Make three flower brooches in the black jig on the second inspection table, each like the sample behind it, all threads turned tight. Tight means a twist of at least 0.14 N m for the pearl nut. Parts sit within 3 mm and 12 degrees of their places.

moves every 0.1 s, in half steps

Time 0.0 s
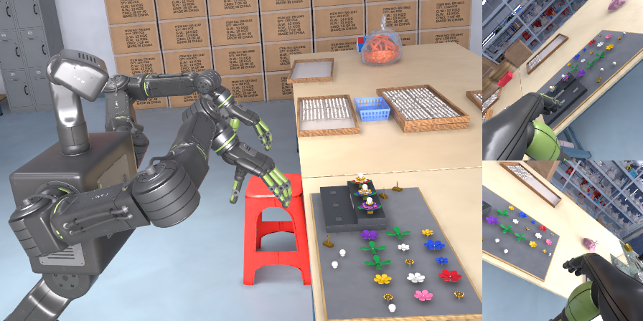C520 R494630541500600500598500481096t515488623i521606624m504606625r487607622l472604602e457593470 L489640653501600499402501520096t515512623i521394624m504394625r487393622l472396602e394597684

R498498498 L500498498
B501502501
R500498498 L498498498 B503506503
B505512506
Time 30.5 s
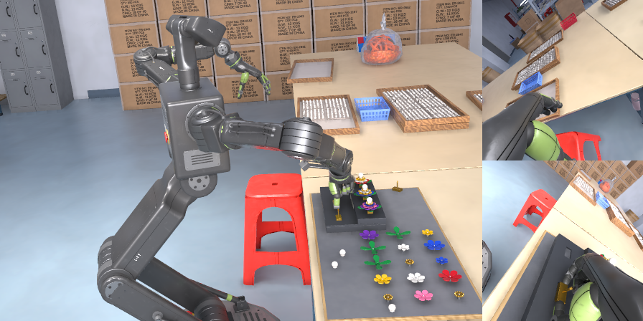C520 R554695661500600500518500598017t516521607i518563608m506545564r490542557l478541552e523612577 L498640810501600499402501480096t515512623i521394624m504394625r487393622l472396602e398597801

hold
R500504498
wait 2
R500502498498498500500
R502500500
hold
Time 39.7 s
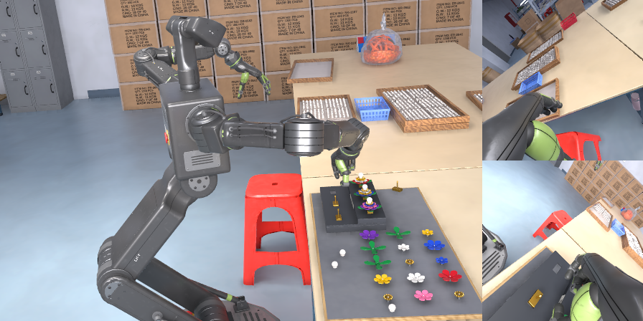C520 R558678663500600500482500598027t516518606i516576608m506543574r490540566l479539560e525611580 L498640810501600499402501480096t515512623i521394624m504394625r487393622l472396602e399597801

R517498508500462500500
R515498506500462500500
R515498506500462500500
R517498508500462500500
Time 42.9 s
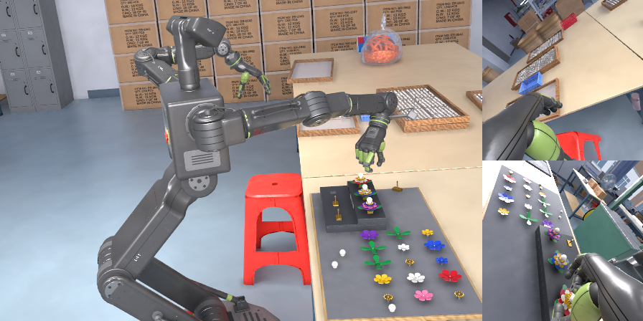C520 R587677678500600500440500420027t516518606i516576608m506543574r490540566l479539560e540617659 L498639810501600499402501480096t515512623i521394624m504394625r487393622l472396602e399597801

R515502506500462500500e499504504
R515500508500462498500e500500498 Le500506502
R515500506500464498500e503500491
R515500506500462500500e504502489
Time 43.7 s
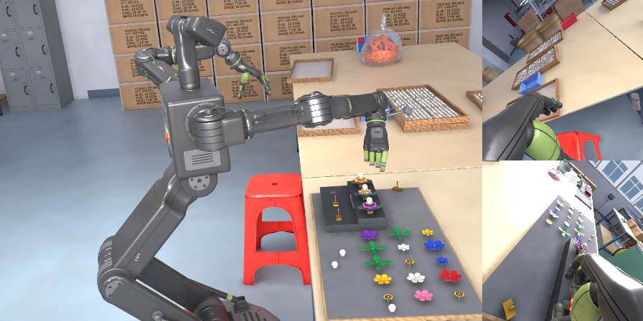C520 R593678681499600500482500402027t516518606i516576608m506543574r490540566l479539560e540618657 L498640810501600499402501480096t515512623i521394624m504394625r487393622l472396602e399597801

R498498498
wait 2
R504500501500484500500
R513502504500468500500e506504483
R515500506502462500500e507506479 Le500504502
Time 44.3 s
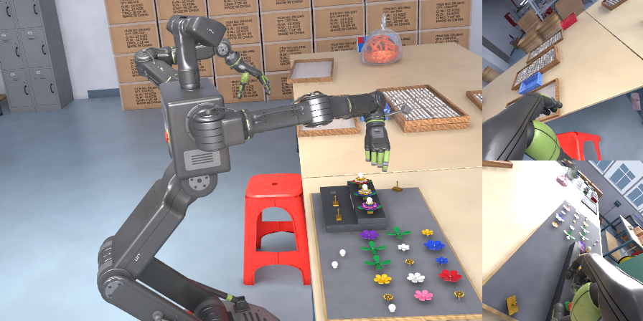C520 R594678682500600500494500400027t516518606i516576608m506543574r490540566l479539560e541618656 L498640810501600499402501480096t515512623i521394624m504394625r487393622l472396602e399598801

R515502506502464500500 Le500494498
R515506506500462498500
R515512506500462500500
R515512506500462500500
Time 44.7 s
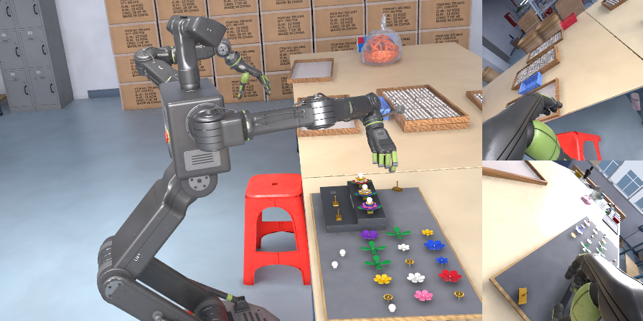C520 R598680683500600500523500403027t516518606i516576608m506543574r490540566l479539560e542618652 L498640810501600499402501480096t515512623i521394624m504394625r487393622l472396602e399597801

R515516506500462500500
R515516506502464500500
R515516506502462500500
R515518506500462498500
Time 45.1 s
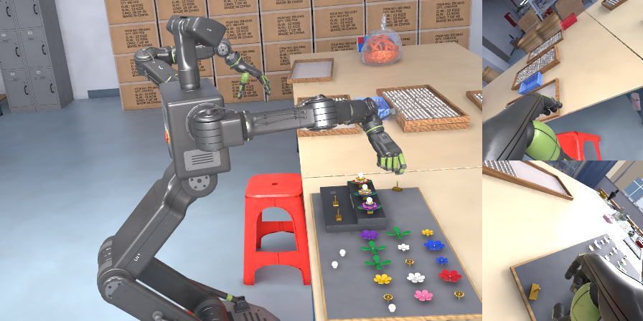C520 R602684685499600500550501413027t516518606i516576608m506543574r490540566l479539560e543619647 L498640810501600499402501480096t515512623i521394624m504394625r487393622l472396602e399597801

R515520508500464498500
R513526506500466500500
R511528504500470500500
R504518501502482500500
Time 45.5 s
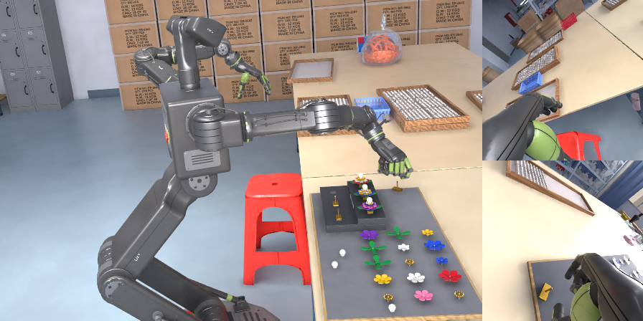C520 R605690687500600499570500429027t516518606i516576608m506543574r490540566l479539560e544620644 L498640810501600499402501480096t515512623i521394624m504394625r487393622l472396602e399597801

R500504498502494500500
R500498498
hold
hold
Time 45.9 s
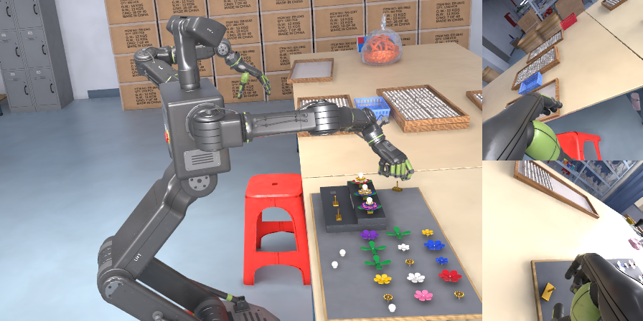C520 R605690687500600500572500431027t516518606i516576608m506543574r490540566l479539560e544621644 L498640810501600499402501480096t515512623i521394624m504394625r487393622l472396602e399597801

R504512499
R509526503500502500500
R507534505
R505534503500502498500
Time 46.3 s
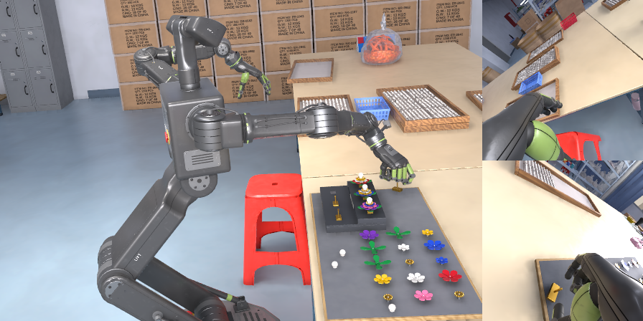C520 R606696688499600500572500430027t516518606i516576608m506543574r490540566l479539560e543624647 L498640810501600499402501480096t515512623i521394624m504394625r487393622l472396602e399597801

R502532500
R500530498
R500518498
hold
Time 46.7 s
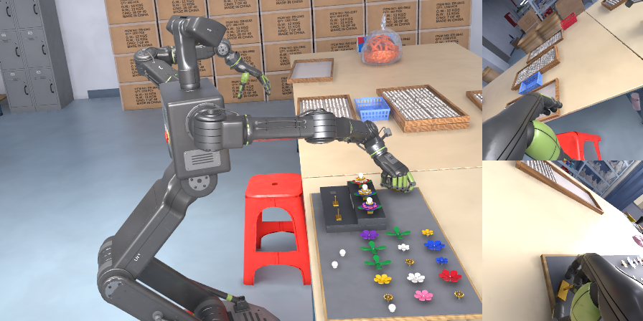C520 R607702688500600500571500430027t516518606i516576607m506543574r490540566l479539560e542629650 L498640810501600499402501480096t515512623i521394624m504394625r487393622l472396602e399597801

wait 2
R498500498t501500500
Rt501505500i501495500
R498498498
hold
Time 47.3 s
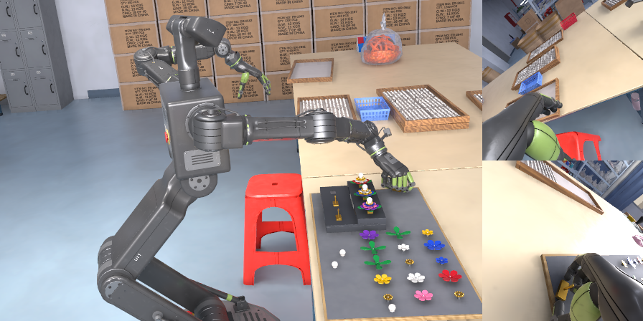C520 R607702688500600500571500430021t517522606i517572607m506543574r490540566l479539560e542629649 L498640810501600499402501480096t515512623i521394624m504394625r487393622l472396602e399597801

Ri500495500
hold
Rt500501500i500496500
Rt500503500i500496500
Rt500504500i500496500
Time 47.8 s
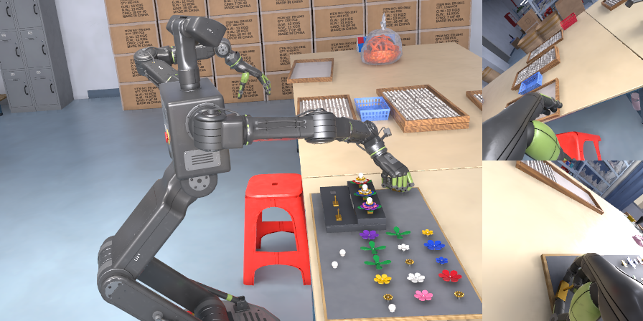C520 R607702688500600500571500430016t517524606i517567608m506543574r490540566l479539560e542629649 L498640810501600499402501480096t515512623i521394624m504394625r487393622l472396602e399597801

Rt500501500i500500501
Rt500501499i500498499m500500499r500500499l500500499
Rt500503498i500497498m500500497r500500497l500500497
Rt500503499i501496498
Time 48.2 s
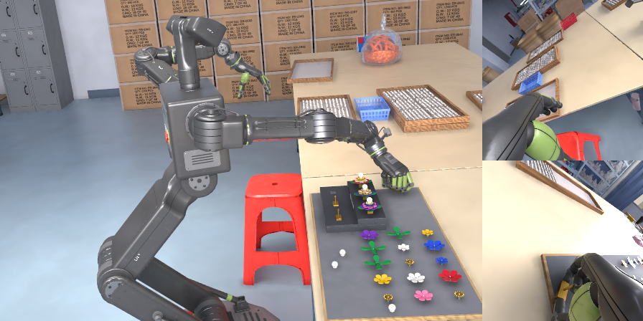C520 R607702688500600500571500430015t517525606i517567607m506543572r490540564l479539558e542629649 L498640810501600499402501480096t515512623i521394624m504394625r487393622l472396602e399597801

Rt500503500i501495499m500500497r500500497
Rm500500497r500500497l500500498
Rt500503499m500500497l500500498
Rm500500497r500500497l500501498
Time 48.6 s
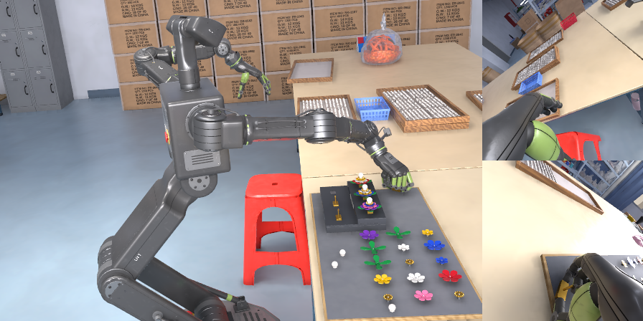C520 R607702688500600500571500430014t517526607i518566608m506543568r490540561l479540555e542629649 L498640810501600499402501480096t515512623i521394624m504394625r487393622l472396602e399597801

Rm500500497l501501498
R500494498
R500482498m500501498r500501498l500501498
R491462497500502502500
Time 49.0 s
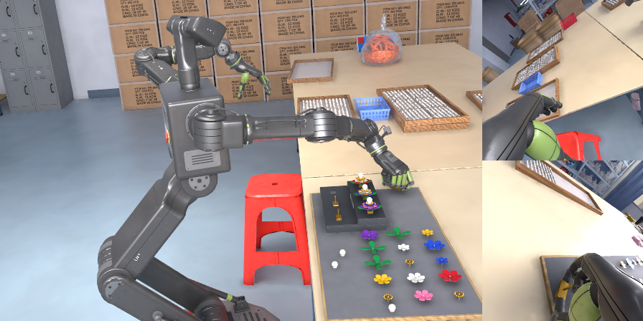C520 R607699688500600500571500430014t517526607i518566608m506544565r490540558l479541553e542628649 L498640810501600499402501480096t515512623i521394624m504394625r487393622l472396602e399597801

R479444497500508502500
R465428495500514500500m500500499r499502499
R449422496502522500500
R434428494500528500500
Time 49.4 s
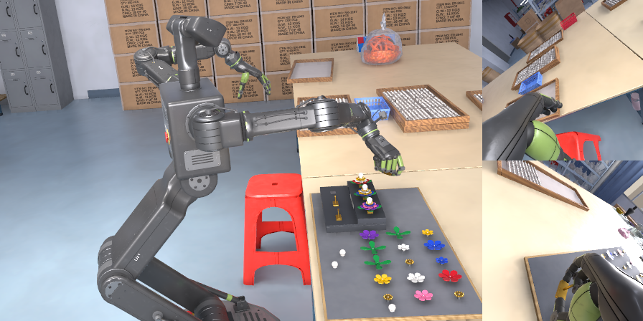C520 R598684688500600501562500421014t517526607i518566608m506544564r490542557l478541552e544618644 L498640810501600499402501480096t515512623i521394624m504394625r487393622l472396602e398597801

R422442493500532500500e501470480
R416460494500534502500e502488486
R416480492500536502500e501488494
R414492495500536502500e497466505
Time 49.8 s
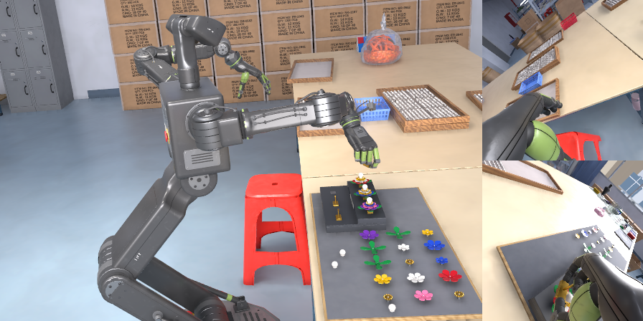C520 R580677687501600501540501408014t517526607i518566608m506544564r490542557l478541552e544613640 L498639810501600499402501480096t515512623i521394624m504394625r487393622l472396602e399596801

R414500495500536502500e495466509
R412504493498536502500e495474509
R412510493498538502500e496480511
R414526495500536502500e496488515
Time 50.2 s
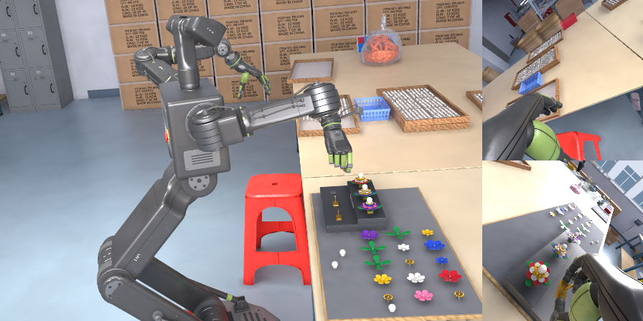C520 R561679686501600500513500401014t517526607i518566608m506544564r490542557l478541552e543606641 L498640810501600499402501480096t515512623i521394624m504394625r487393622l472396602e399597801

R420550494500532502500e500512514
R434558494500528502500e502526514
R449550496500522502500e503534508
R467532497500514502500e501522508
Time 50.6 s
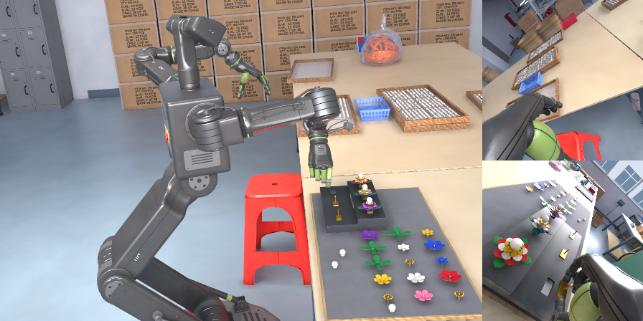C520 R548690685500600500495500400014t517526607i518566608m506544564r490542557l478541552e543611643 L498640810501600499402501480096t515512623i521394624m504394625r487393622l472396602e399597801

Re501510504
R498502498
hold
hold
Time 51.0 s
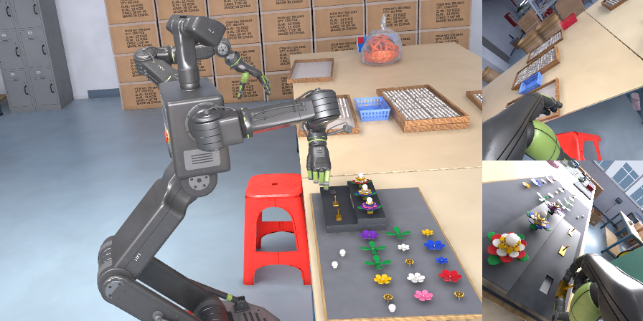C520 R548691685500600500494500400014t517526607i518566608m506544564r490542557l478541552e544612643 L498640810501600499402501480096t515512623i521394624m504394625r487393622l472396602e399596801

R513504494
R527512490
R527516490
R519514493500500498500
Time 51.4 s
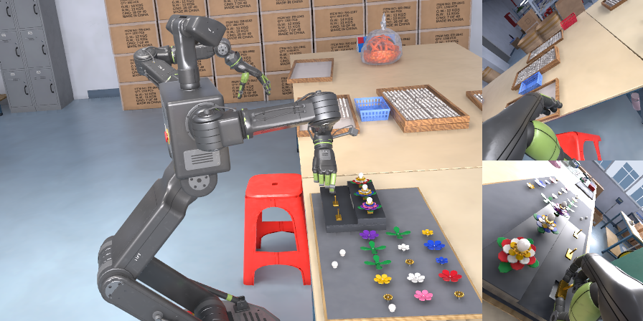C520 R553694684499600500494500400014t517526607i518566608m506544564r490542557l478541552e544613643 L498640810501600499402501480096t515512623i521394624m504394625r487393622l472396602e399596801

R507510495
R502508498
R500506498
R500504498
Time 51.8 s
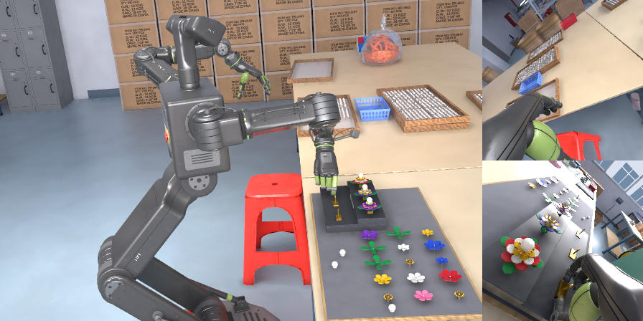C520 R553696683500600500494500400014t517526607i518566608m506544564r490542557l478541552e544615643 L498640810501600499402501480096t515512623i521394624m504394625r487393622l472396602e399596801

hold
hold
R500500498
R500498498
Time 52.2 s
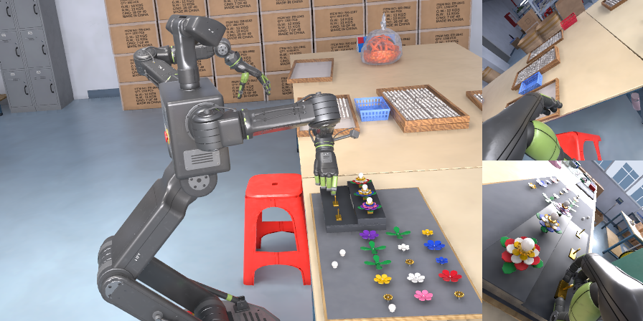C520 R553696683500600500494500400014t517526607i518566608m506544564r490542557l478541552e544615643 L498640810501600499402501480096t515512623i521394624m504394625r487393622l472396602e399596801

hold
hold
Rt500501499i500498499
Rt500499500i500499500
Rt500498500i500502500
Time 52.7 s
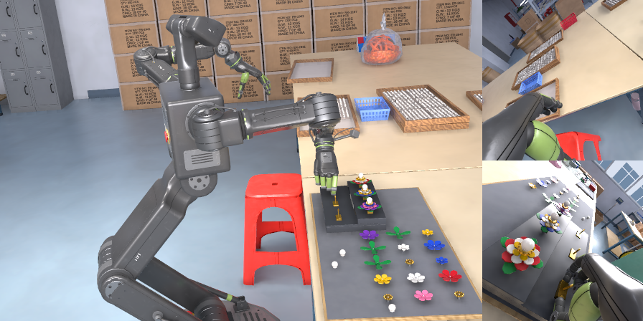C520 R553696683500600500494500400015t517525607i517567608m506544564r490542557l478541552e544615643 L498640810501600499402501480096t515512623i521394624m504394625r487393622l472396602e399596801

Rt500496500i500504500
Rt499493501i499510500m500500502r500500502l500500502
Rt499493500i499510500m500499506r500500503
Rt499496500i498508500m500499507r500500504l501497503
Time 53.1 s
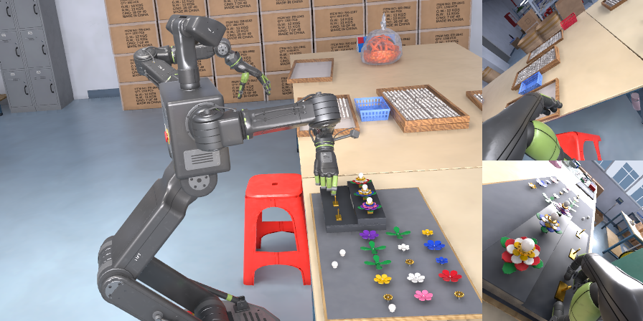C520 R553696683500600500494500400026t517519607i517575608m506544567r490542559l478541554e544615643 L498640810501600499402501480096t515512623i521394624m504394625r487393622l472396602e399596801

Ri499505499m500500506r500498506l501498503
Rm500500504r500498504l500500503
Rt500501500i500501500r500498503l500500503
Rt500503499i500498500r500500502
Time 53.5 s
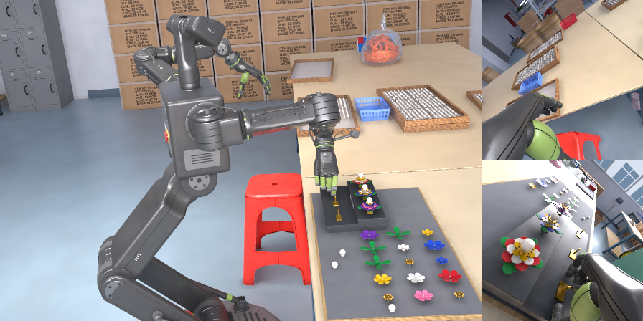C520 R553696683500600500494500400029t516517607i516580607m506543573r490540564l478540558e544615643 L498640810501600499402501480096t515512623i521394624m504394625r487393622l472396602e399596801

Rt500505499i500495500m500500498r500500499l501500500
Rm500500497r500500497l501500497
R498492498i500496500m500500497r500500497
R498478498t500497501i500500501m500500503r500500502l500500502
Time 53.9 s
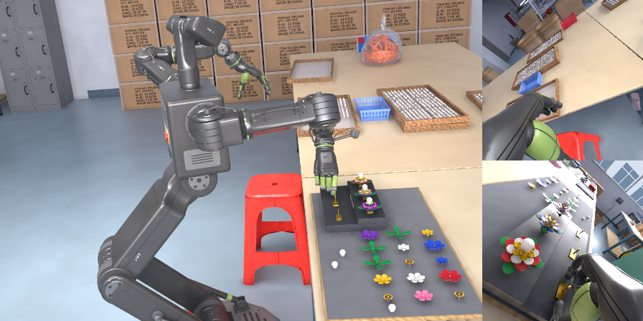C520 R553695683500600500494500400022t516522606i516575607m506543571r490540563l479539556e544614643 L498640810501600499402501480096t515512623i521394624m504394625r487393622l472396602e399596801

R500466498r500500502l500500503
R500458498i500501500r500500502l500500502
R502458484500498502500t501504500i501495500r500500501l500500501
R505464455500490502500
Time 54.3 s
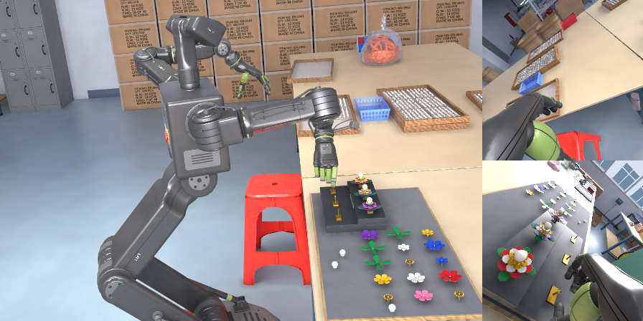C520 R553687682500600500494500400024t516520607i516574608m506543574r490540565l478539559e544609640 L498640810501600499402501480096t515512623i521394624m504394625r487393622l472396602e399596801

R509472426500482500500i501495500
R510478405500478500500i500496500
R511480395500476500500
R511480395500474500500t500502500
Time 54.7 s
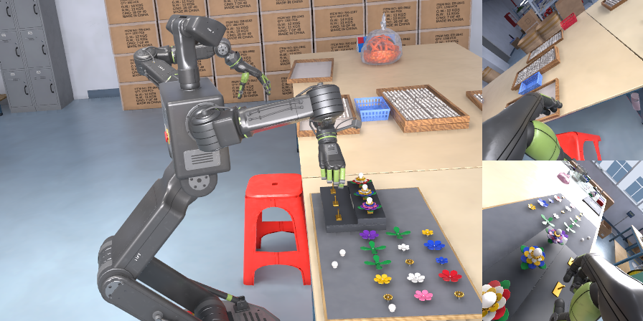C520 R556682663500600500510500401017t517524607i517568608m506543574r490540566l478539559e542603621 L498640810501600499402501480096t515512623i521394624m504394625r487393622l472396602e399596801

R511482395500474500500t499500499i500498499m500500499
R512486393498474500500t500502499i501496499m500500497r500501498l501500498e463476400
R513492395498474500500t500500499i500499500m500501500r500500501l501500500
R513496395500474500500t500503499i500498499m500500499r500500499l500500499
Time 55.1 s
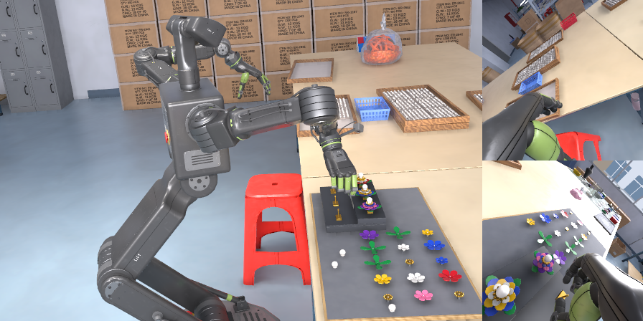C520 R559679640500600500530500405014t517526606i518565607m506543573r490540565l479539558e534599598 L498640810501600499402501480096t515512623i521394624m504394625r487393622l472396602e399597801

R511500395500474500500t500501501i499502501m500500502r500500501l500500501
R510506393500474500500t500500501e429532393
R511520399500476500500r500500501e424560396
R512536401500476500500i500501500e420570411
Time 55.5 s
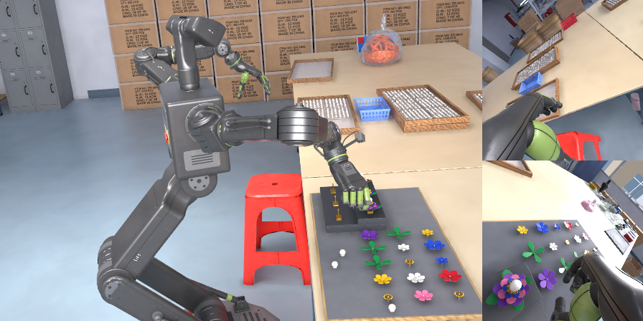C520 R562681617499600501548501412014t517526606i517567608m506543574r490540566l479539559e519606575 L498640810501600499402501480096t515512623i521394624m504394625r487393622l472396602e399597801

R512546403498476498500e418566425
R510548405498478498500e420550439
R510542418500480498500e431534458
R508534434500484498500e447524468
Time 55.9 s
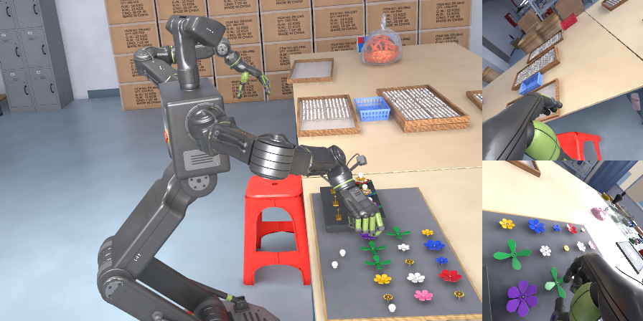C520 R564691597500600500563501422014t517526606i517568608m506543574r490540566l479539559e502616561 L498639810501600499402501480096t515512623i521394624m504394625r487393622l472396602e398597801

R504522459500490500500e465516483
R504508483
hold
hold
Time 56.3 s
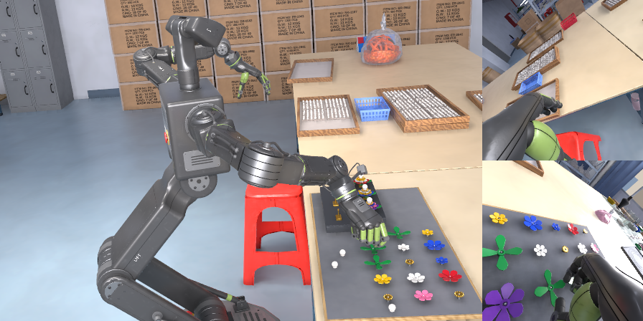C520 R565694592500600500566501425014t517526606i517568608m506543574r490540566l479539559e497619559 L498639810501600499402501480096t515512623i521394624m504394625r487393622l472396602e399597801

hold
hold
hold
R503500504
hold
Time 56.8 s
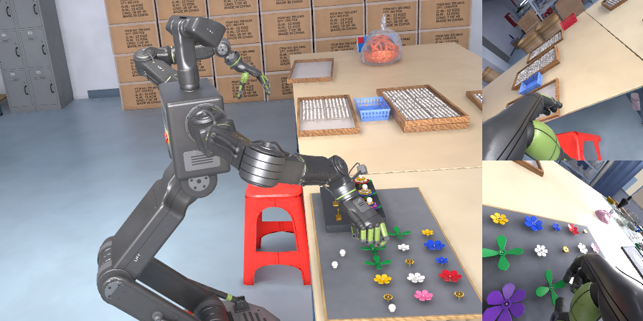C520 R565694592500600500566501425014t517526606i517568608m506543574r490540566l479539559e498618559 L498639810501600499402501480096t515512623i521394624m504394625r487393622l472396602e399597801

hold
hold
R506508501
R513516504
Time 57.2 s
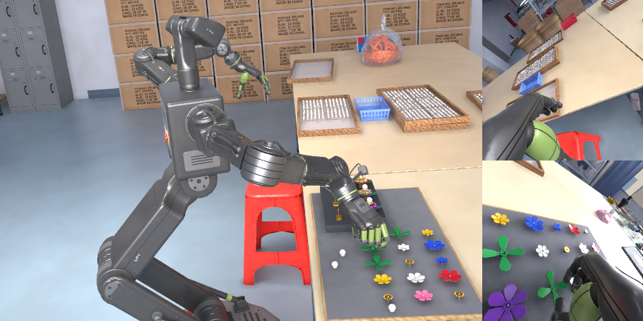C520 R566695592500600500566500425014t517526606i517568608m506543574r490540566l479539559e499618559 L498639810501600499402501480096t515512623i521394624m504394625r487393622l472396602e399597801

R515522504
R510522502
R506520501
R502516502
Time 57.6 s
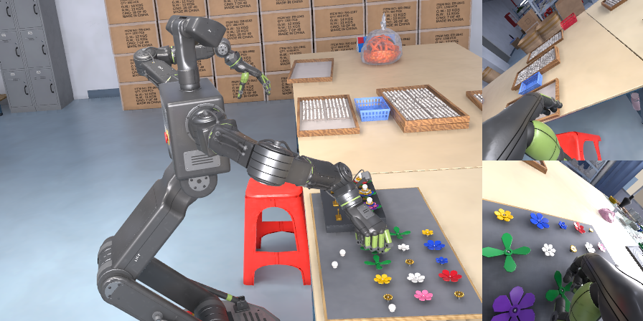C520 R568700593499600500566501425014t517526606i517568608m506543574r490540566l479539559e502619561 L498639810501600499402501480096t515512623i521394624m504394625r487393622l472396602e399597801

R500508500
hold
hold
Rt501505500i501495500
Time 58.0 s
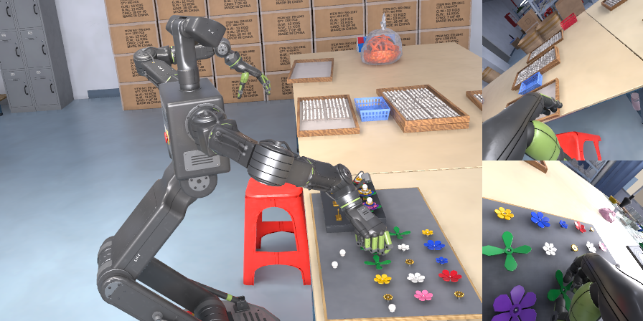C520 R568701593500600500566501425014t517526606i517568608m506543574r490540566l479539559e503619562 L498639810501600499402501480096t515512623i521394624m504394625r487393622l472396602e399597801

hold
Ri500495500
Ri500495500
Rt500502500i500495500
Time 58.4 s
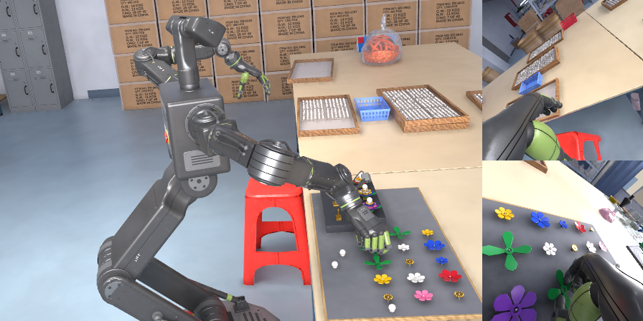C520 R568701593500600500566501425008t518530607i518562608m506543574r490540566l479539559e503619562 L498639810501600499402501480096t515512623i521394624m504394625r487393622l472396602e399597801

Rt500503500i501494500
Rt500504499i501494499
Rt500505499i501493499
Rt500505499i501493499
